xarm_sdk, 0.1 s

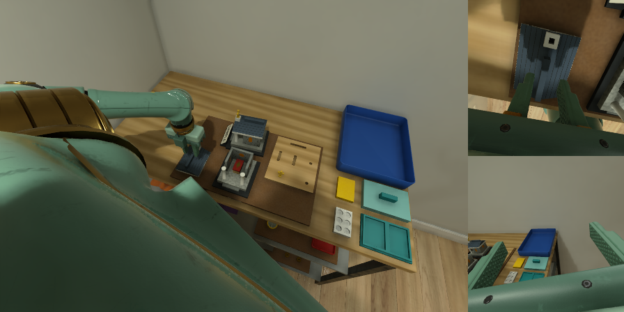R 357 -467 475, 79 61 -7, 61 -79 9, 110. L 278 466 83, 1 0 -100, 43 -90 1, 31. Base. Head 46 55. Camera 81 52 668, 40 41 -82, 71 -70 0
right.set_servo_cartesian([356.7, -466.8, 474.7, 127.2, -83.4, 90.4])
right.set_gripper_position(850)
left.set_servo_cartesian([278.1, 465.6, 82.5, 179.5, -0.4, 25.7])
left.set_gripper_position(242)
base.move(0.0, 0.0, 0.0)
head.move(45.6, 54.8)

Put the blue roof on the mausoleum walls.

right.set_servo_cartesian([356.8, -467.1, 474.8, 127.0, -83.4, 90.6])
left.set_servo_cartesian([277.0, 469.8, 73.2, 179.7, 0.1, 26.4])
base.move(0.0, -0.2, 0.0)
